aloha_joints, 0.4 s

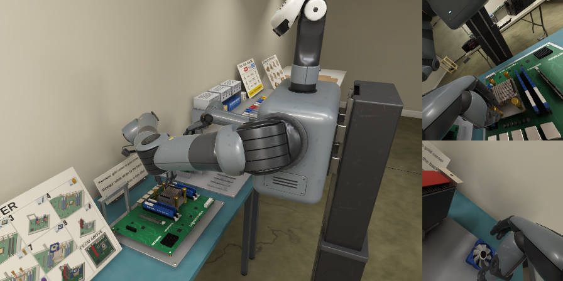R joints 7 43 -3 94 37 -61 11, 585 -442 54, 0 1 -100, 100 -5 0, 76, tips 17 0 123, 28 93 125, 6 93 125, -13 41 67. L joints 72 11 -66 54 104 -100 -111, 517 -48 80, 0 1 -100, 98 21 0, 9, tips 16 -33 124, 24 -58 125, 6 -59 125, -14 -42 56. Torso joints 711. Base. Camera -32 741 702, 37 -83 -43, -91 -41 0
[1.251, 0.189, -1.151, 0.947, 1.810, -1.743, -1.946, 0.09, 0.016, -0.033, 0.124, 0.024, -0.058, 0.125, 0.006, -0.059, 0.125, -0.014, -0.042, 0.056, 0.117, 0.743, -0.050, 1.649, 0.642, -1.073, 0.198, 0.79, 0.017, 0.000, 0.123, 0.028, 0.093, 0.125, 0.006, 0.093, 0.125, -0.013, 0.041, 0.067, 0.711, 0.000, 0.000, 0.000]

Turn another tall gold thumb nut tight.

[1.159, 0.371, -1.111, 1.209, 1.831, -1.509, -1.542, 0.20, 0.017, -0.029, 0.124, 0.025, -0.065, 0.125, 0.006, -0.066, 0.125, -0.014, -0.041, 0.061, 0.117, 0.743, -0.050, 1.653, 0.640, -1.075, 0.200, 0.79, 0.016, 0.000, 0.124, 0.028, 0.093, 0.125, 0.006, 0.093, 0.125, -0.013, 0.041, 0.067, 0.711, 0.000, 0.000, 0.000]
